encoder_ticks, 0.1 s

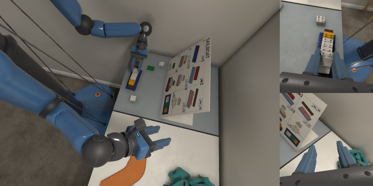R joints 40 -6 129 42 -78 106, 490 -373 1028, 86 13 -50, 39 -78 48, 50. L joints -3 12 81 45 -106 77, 445 43 835, -28 -66 -70, -92 40 -1, 31. Torso joints 696. Base. Camera 386 -413 1512, 9 40 -91, 99 -11 5
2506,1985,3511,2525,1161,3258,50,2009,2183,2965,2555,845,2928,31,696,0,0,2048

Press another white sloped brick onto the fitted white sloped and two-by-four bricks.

2502,1989,3508,2521,1162,3262,50,2005,2181,2946,2544,862,2917,0,695,0,0,2048
